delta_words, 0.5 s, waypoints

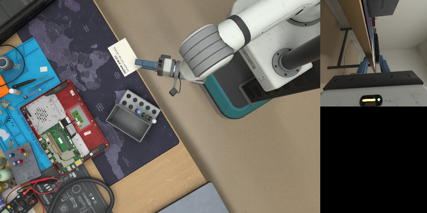R -77 930 222, -99 1 16, -1 -100 0, 32. Camera 933, 0 100 7, 100 0 0

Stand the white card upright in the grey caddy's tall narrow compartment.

R right 0 tipaway 0 close 32
